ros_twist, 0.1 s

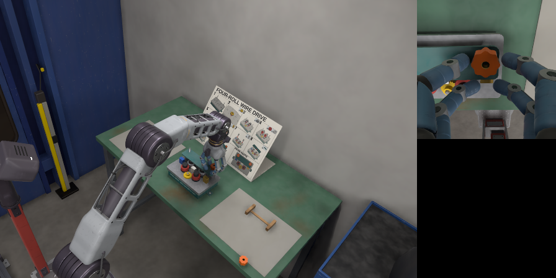R 943 60 115, 0 1 -100, 0 -100 -1, 38, tips 18 -28 147, 18 26 147, -18 16 144, -18 -16 144. Base. Camera 132 -569 1156, 59 48 -65, 69 -72 9

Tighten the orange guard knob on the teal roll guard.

twist: {linear: {x: 0.014, y: -0.033, z: -0.003}, angular: {x: 0.00, y: 0.00, z: 2.05}}
gripper: {position: 0.038}
thumb: {thumb_x: -0.001, thumb_y: 0.018, thumb_z: -0.004}
index: {index_x: 0.000, index_y: 0.000, index_z: 0.000}
middle: {middle_x: 0.000, middle_y: 0.000, middle_z: 0.000}
ring: {ring_x: 0.000, ring_y: -0.012, ring_z: 0.003}
cmd_vel: {linear: {x: 0.000, y: 0.000}, angular: {z: 0.00}}
